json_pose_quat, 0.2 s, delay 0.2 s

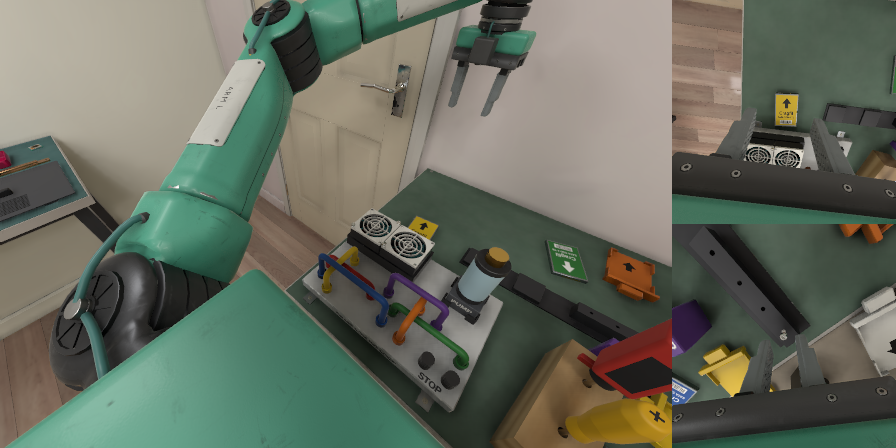R 586 -268 77, 0 0 -100, 88 -48 0, 25. L 684 211 283, 0 0 -100, -3 -100 0, 58. Base. Camera 115 54 472, 51 48 -71, 68 -73 0
{"right": {"position": [0.586, -0.268, 0.077], "rotation": [0.002, -0.861, -0.508, 0.001], "gripper": 0.025}, "left": {"position": [0.684, 0.211, 0.283], "rotation": [0.000, 1.000, -0.016, 0.000], "gripper": 0.058}, "base": [0.000, 0.000, 0.000]}

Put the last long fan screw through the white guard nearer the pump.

{"right": {"position": [0.585, -0.269, 0.064]}, "left": {"position": [0.683, 0.211, 0.283]}}
